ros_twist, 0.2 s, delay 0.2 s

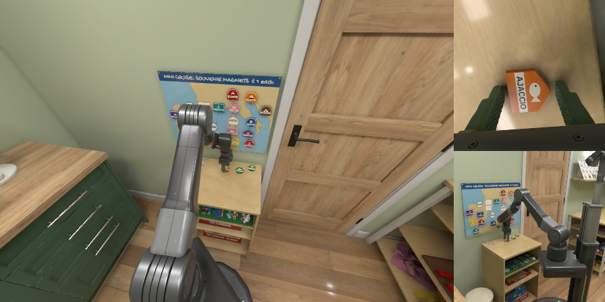R 439 -503 15, 0 0 -100, 45 -89 0, 59. Base. Head -40 40. Camera -103 -58 742, 59 -49 -64, -64 -77 0

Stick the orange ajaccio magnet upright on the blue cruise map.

twist: {linear: {x: 0.000, y: 0.000, z: 0.000}, angular: {x: 0.01, y: 0.01, z: 0.00}}
gripper: {position: 0.019}
cmd_vel: {linear: {x: 0.000, y: 0.000}, angular: {z: 0.00}}
head: {pan: 0.00, tilt: 0.00}
